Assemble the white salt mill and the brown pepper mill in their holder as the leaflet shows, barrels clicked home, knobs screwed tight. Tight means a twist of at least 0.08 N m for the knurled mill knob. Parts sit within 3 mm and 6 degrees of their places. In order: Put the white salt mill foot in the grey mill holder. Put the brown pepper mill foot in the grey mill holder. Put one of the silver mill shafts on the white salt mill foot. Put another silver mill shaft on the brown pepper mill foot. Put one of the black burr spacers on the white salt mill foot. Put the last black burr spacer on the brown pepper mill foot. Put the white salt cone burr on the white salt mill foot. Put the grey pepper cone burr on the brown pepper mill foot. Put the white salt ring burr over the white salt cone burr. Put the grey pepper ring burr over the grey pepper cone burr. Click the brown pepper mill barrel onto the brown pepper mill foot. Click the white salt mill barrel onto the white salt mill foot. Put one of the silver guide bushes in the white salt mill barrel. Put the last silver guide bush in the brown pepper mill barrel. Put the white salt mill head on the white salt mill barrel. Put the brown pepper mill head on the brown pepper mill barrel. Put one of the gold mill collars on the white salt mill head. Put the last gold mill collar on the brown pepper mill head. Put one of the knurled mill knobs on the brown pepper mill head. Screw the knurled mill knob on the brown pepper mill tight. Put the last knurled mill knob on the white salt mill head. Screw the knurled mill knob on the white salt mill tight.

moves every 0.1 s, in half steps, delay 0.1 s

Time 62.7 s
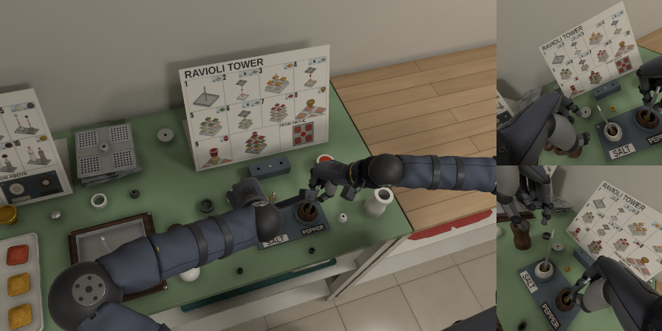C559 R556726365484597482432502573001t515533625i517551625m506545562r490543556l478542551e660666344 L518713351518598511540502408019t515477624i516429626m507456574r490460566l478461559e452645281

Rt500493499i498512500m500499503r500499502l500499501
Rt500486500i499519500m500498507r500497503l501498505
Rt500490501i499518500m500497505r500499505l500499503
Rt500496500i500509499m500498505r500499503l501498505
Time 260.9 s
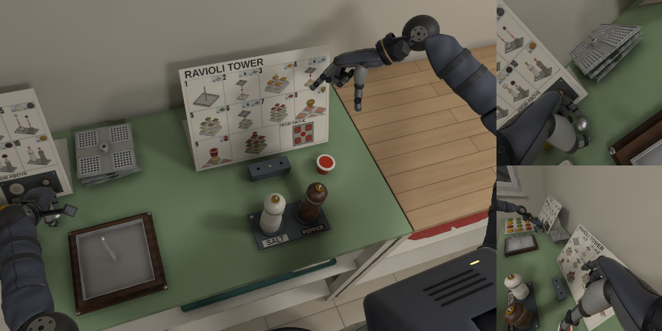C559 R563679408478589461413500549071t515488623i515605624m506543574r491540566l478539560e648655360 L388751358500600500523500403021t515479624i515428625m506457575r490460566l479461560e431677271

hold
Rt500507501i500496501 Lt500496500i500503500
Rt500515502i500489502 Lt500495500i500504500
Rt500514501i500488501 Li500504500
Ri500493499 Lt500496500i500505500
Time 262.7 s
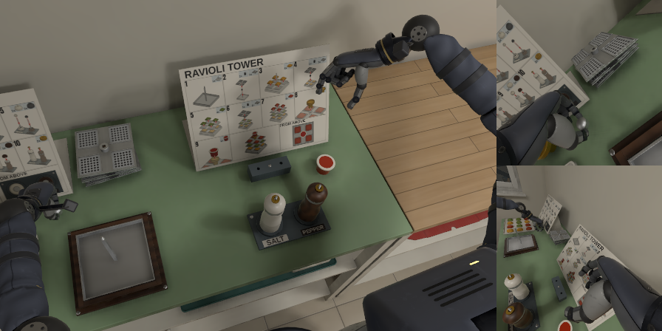C559 R563679408478589461413500549044t515506624i516587625m506543575r491540566l479539559e648655360 L392743359500600500521500402009t515471624i515436625m507456569r490460560l479460555e430673268

L585456521500518500500m500500497r500499498l500499498
Re500502500 L593452522499520498500e498468494
L596452522499520498500m500500497r500499498l500499498e500470500
L597452524500520500500e501476504
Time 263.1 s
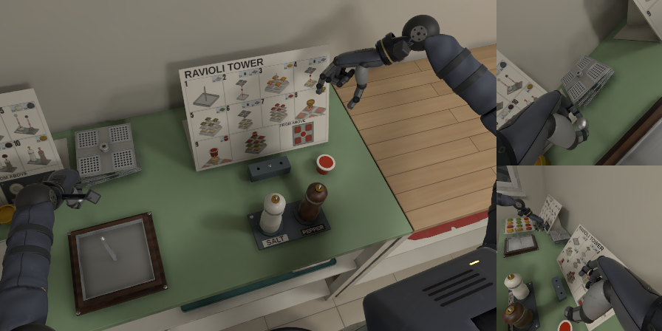C559 R563679408478589461413500549044t515506624i516587625m506543575r491540566l479539559e648656360 L409734363500600500508500400009t515471624i515436625m507456565r490459558l478459552e429667265

L597454524500520500500e504476507
Re500496500 L596452522500520497500m500499499r499498499e506478513
L596452522499520498500e507478518
L596452522500520500500e509476526
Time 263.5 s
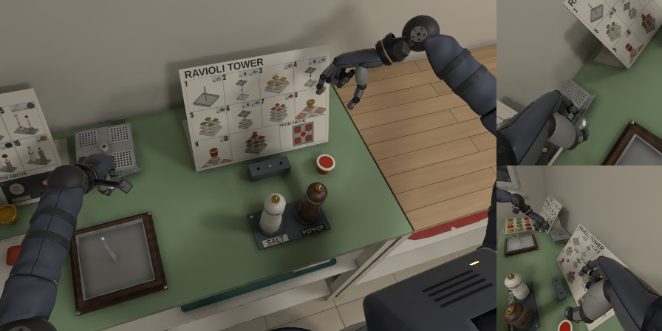C559 R563679408478589461413500549044t515506624i516587625m506543575r491540566l479539559e648655360 L430724368500600500493500400009t515471624i515436625m507456563r490459556l478459551e430661266

L596454522500520500500e510480528
R500502497498498501500 L596454522499520498500e513478531
R498518488493494504500 L597454521500520497500e515474534
R496536480484490506500 L599458520500520497500
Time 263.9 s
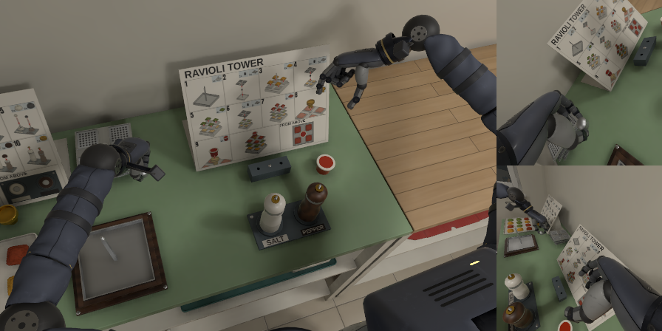C559 R563679407478589460413500549044t515506624i516587625m506543575r491540566l479539559e648655360 L451714373499600500478500402010t515471624i515436625m507455563r490457556l478459551e432656272

R495552468477486506500 L601464516500522500500
R492562462471484509500 L606472509500522500500
R491568458469482510500 L607480500500520500500
R491568458470480511500e487546506 L607486495500520500500e521484535
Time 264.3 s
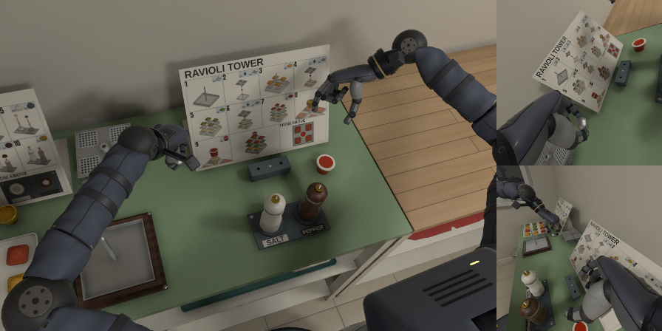C559 R561689400478580444408503540044t515506624i516587625m506543575r491540566l479539559e648662361 L473706376500600500463500407010t515471624i515436625m507455563r490457556l478459551e436652280

R490568456470480511500e482544507 L608492489500520497500e522480533
R490568456469480510500e477552506 L608498486500520497500
R490568456469480510500e471564506 L608500486500520500500
R490568456471482509500e470576501 L608500486500520500500
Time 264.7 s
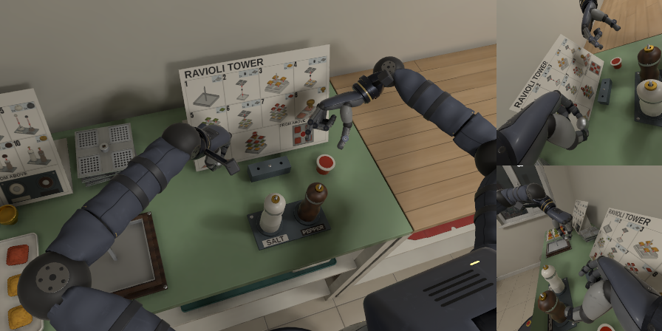C559 R560703390482564425403503525044t515506624i516587625m506543575r491540566l479539559e644673363 L497704374500600500449500414010t515471624i515436625m507455563r490457556l478459551e441649287

R490560456474484509500e475572495 L608500486500520500500
R493550454479486507500e484562490 L608498486502520499500
R492534447488492505500e506548485 L609498485500520497500
R491522442496498501500 L607500485499520498500
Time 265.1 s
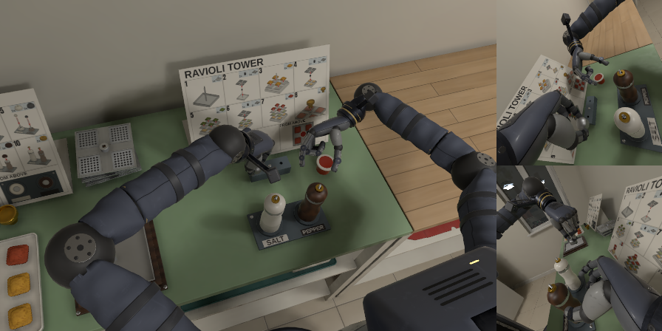C559 R558716380489547412401500513044t515506624i516587625m506543575r491540566l479539559e639688362 L520704372500600500437500422010t515471624i515436625m507455563r490457556l478459551e448646297

R494512448 L599500486500518500500
R496506454 L592498489500516500500
R496502464 L579500489502514499500
R497500474 L565500491502512499500
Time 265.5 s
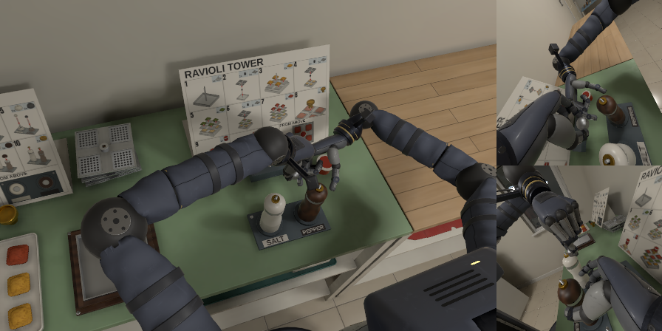C559 R556719369490545411401500512044t515506624i516587625m506543575r491540566l479539559e645692358 L542704369500600500427500432010t515471624i515436625m507455563r490457556l478459551e459645308

R497498487 L549500493499510498500e532494520
L535500495499506498500e524494514
R500500500 L519500498
hold
